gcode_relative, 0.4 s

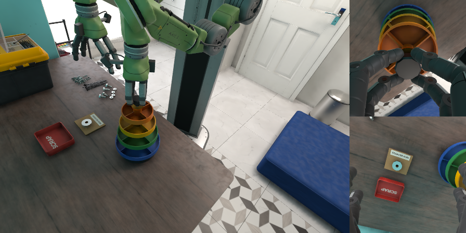R 479 -221 285, 0 0 -100, 0 100 0, 126, tips 18 -74 147, 18 74 147, -18 74 147, -18 -74 147. L 545 -18 253, -1 0 -100, -90 -43 0, 8, tips 20 11 144, 18 -13 145, -18 -12 145, -18 12 145. Base. Camera 932 227 632, -69 -21 -69, -40 91 12

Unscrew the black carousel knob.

T1 G91 G1 X-0.3 Y-0.1 Z0.1
T2 G91 G1 X0.2 Y-1.1 Z0.8 A0.0 B0.0 C0.0 S30.1
T2 M100 (thumb) -1.0 6.3 1.9
T2 M100 (index) 0.0 -9.0 2.7
T2 M100 (middle) 0.0 -9.1 2.9
T2 M100 (ring) 0.0 9.6 2.6
